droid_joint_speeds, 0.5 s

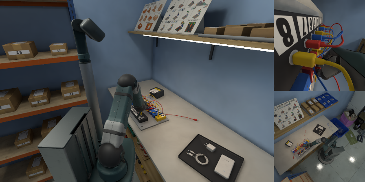R joints -77 39 110 -36 -56, 228 637 60, 62 47 -63, -48 86 17, 0, tips 12 35 124, 16 56 126, 7 44 63. Torso joints 594. Base. Camera 219 -406 742, -8 89 -45, 100 7 -3

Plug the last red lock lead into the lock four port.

[0.01, 0.03, -0.01, -0.02, 0.00, 1.00, 0.000, 0.000, 0.000, 0.000, 0.000, 0.000, 0.000, 0.000, 0.000, 0.000, 0.000, 0.000, 0.000]
